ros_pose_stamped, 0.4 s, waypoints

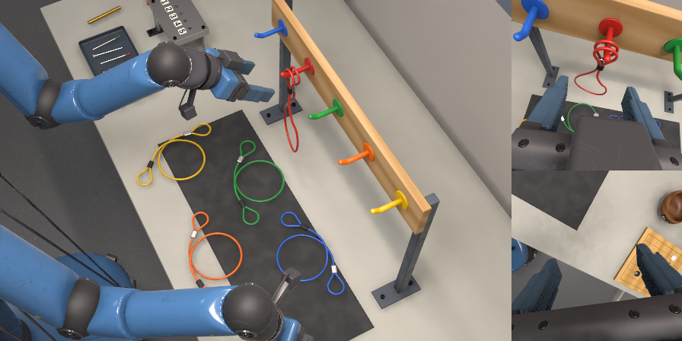R 573 -372 1062, 26 5 -97, 83 -53 19, 94. L 616 129 1153, 73 21 -65, 32 -95 5, 70. Camera 472 -793 2348, 8 51 -85, 98 -18 -2
right_pose: {position: {x: 0.5728, y: -0.3721, z: 1.0624}, orientation: {x: 0.865, y: 0.485, z: 0.124, w: 0.042}}
right_gripper: {position: 0.0940}
left_pose: {position: {x: 0.6164, y: 0.1286, z: 1.1531}, orientation: {x: -0.896, y: -0.155, z: -0.414, w: 0.046}}
left_gripper: {position: 0.0700}

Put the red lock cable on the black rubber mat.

right_pose: {position: {x: 0.5725, y: -0.3713, z: 1.0626}, orientation: {x: 0.865, y: 0.485, z: 0.124, w: 0.042}}
left_pose: {position: {x: 0.6204, y: 0.1234, z: 1.1583}, orientation: {x: -0.897, y: -0.128, z: -0.419, w: 0.060}}
